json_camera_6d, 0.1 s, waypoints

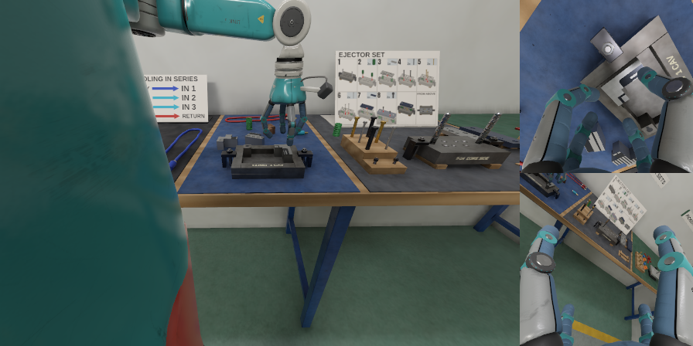R 412 19 -220, 3 -22 97, 100 7 -2, 126, tips 0 -73 123, 72 0 123, 0 72 123, -72 0 123. L 65 -103 456, 2 83 56, 9 55 -83, 64, tips 0 53 123, 20 0 123, 0 -25 123, -39 0 123. Base. Head 58 32. Camera 229, 0 -85 -53
{"right": {"position": [0.412, 0.019, -0.220], "rotation": [0.066, -0.972, -0.226, 0.997, 0.073, -0.019], "gripper": 0.126, "thumb": [0.000, -0.073, 0.123], "index": [0.072, 0.000, 0.123], "middle": [0.000, 0.072, 0.123], "ring": [-0.072, 0.000, 0.123]}, "left": {"position": [0.065, -0.103, 0.456], "rotation": [0.996, -0.069, 0.059, 0.087, 0.552, -0.829], "gripper": 0.064, "thumb": [0.000, 0.053, 0.123], "index": [0.020, 0.000, 0.123], "middle": [0.000, -0.025, 0.123], "ring": [-0.039, 0.000, 0.123]}, "base": [0.000, 0.000, 0.000], "head": [1.011, 0.559]}

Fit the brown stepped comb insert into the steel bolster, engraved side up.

{"right": {"position": [0.413, 0.019, -0.220], "rotation": [0.066, -0.972, -0.226, 0.997, 0.072, -0.019], "gripper": 0.126, "thumb": [0.000, -0.073, 0.123], "index": [0.072, 0.000, 0.123], "middle": [0.000, 0.072, 0.123], "ring": [-0.072, 0.000, 0.123]}, "left": {"position": [0.060, -0.147, 0.483], "rotation": [0.881, -0.359, 0.309, 0.464, 0.525, -0.713], "gripper": 0.065, "thumb": [0.000, 0.053, 0.123], "index": [0.019, 0.000, 0.123], "middle": [0.000, -0.025, 0.123], "ring": [-0.039, 0.000, 0.123]}, "base": [0.000, 0.000, 0.000], "head": [1.009, 0.559]}
